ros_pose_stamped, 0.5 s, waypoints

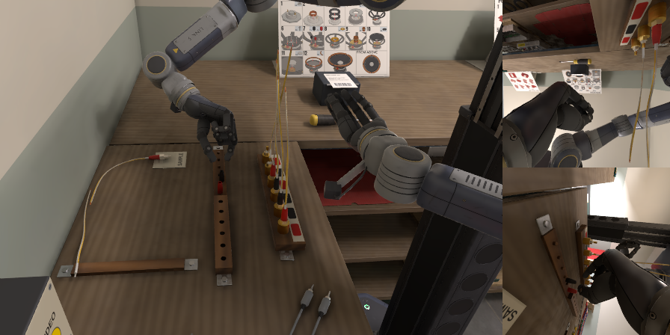R 415 -152 56, -3 79 -62, -100 -4 0, 7, tips 15 31 124, 15 62 125, 6 44 74, -10 40 66, -22 39 59. L 198 -105 196, 34 -82 46, 48 57 66, 0, tips 15 -41 123, 22 -51 126, 4 -50 125, -12 -51 122, -27 -53 109. Base. Camera 466 542 493, -14 -82 -56, -99 15 3
right_pose: {position: {x: 0.4152, y: -0.1523, z: 0.0564}, orientation: {x: -0.647, y: 0.624, z: 0.315, w: 0.304}}
right_gripper: {position: 0.0068}
right_thumb: {thumb_x: 0.0151, thumb_y: 0.0313, thumb_z: 0.1240}
right_index: {index_x: 0.0154, index_y: 0.0622, index_z: 0.1248}
right_middle: {middle_x: 0.0065, middle_y: 0.0440, middle_z: 0.0741}
right_ring: {ring_x: -0.0099, ring_y: 0.0400, ring_z: 0.0660}
right_little: {little_x: -0.0216, little_y: 0.0391, little_z: 0.0594}
left_pose: {position: {x: 0.1975, y: -0.1055, z: 0.1963}, orientation: {x: 0.440, y: 0.274, z: -0.143, w: 0.843}}
left_gripper: {position: 0.0000}
left_thumb: {thumb_x: 0.0146, thumb_y: -0.0413, thumb_z: 0.1235}
left_index: {index_x: 0.0215, index_y: -0.0509, index_z: 0.1257}
left_middle: {middle_x: 0.0045, middle_y: -0.0497, middle_z: 0.1246}
left_ring: {ring_x: -0.0123, ring_y: -0.0511, ring_z: 0.1217}
left_little: {little_x: -0.0274, little_y: -0.0529, little_z: 0.1094}
base: {forward: 0.0000, left: 0.0000, turn_left: 0.000}

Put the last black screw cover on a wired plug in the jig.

right_pose: {position: {x: 0.4155, y: -0.1482, z: 0.0500}, orientation: {x: -0.647, y: 0.625, z: 0.314, w: 0.305}}
right_gripper: {position: 0.0090}
right_thumb: {thumb_x: 0.0151, thumb_y: 0.0302, thumb_z: 0.1243}
right_index: {index_x: 0.0150, index_y: 0.0634, index_z: 0.1249}
right_middle: {middle_x: 0.0065, middle_y: 0.0440, middle_z: 0.0742}
right_ring: {ring_x: -0.0099, ring_y: 0.0401, ring_z: 0.0657}
right_little: {little_x: -0.0214, little_y: 0.0392, little_z: 0.0595}
left_pose: {position: {x: 0.1974, y: -0.1057, z: 0.1963}, orientation: {x: 0.440, y: 0.274, z: -0.143, w: 0.843}}
left_thumb: {thumb_x: 0.0147, thumb_y: -0.0436, thumb_z: 0.1229}
left_index: {index_x: 0.0207, index_y: -0.0477, index_z: 0.1247}
left_middle: {middle_x: 0.0045, middle_y: -0.0492, middle_z: 0.1244}
left_ring: {ring_x: -0.0123, ring_y: -0.0513, ring_z: 0.1217}
left_little: {little_x: -0.0271, little_y: -0.0530, little_z: 0.1093}
base: {forward: 0.0001, left: 0.0000, turn_left: 0.000}
